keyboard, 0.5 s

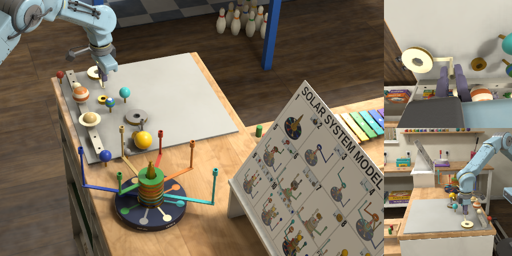R -229 1179 1592, -1 100 0, 51 1 -86, 12. Base. Camera 1236, 3 66 75, 100 -4 0

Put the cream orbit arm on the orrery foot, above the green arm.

> d22 r65 s53 q1 x12
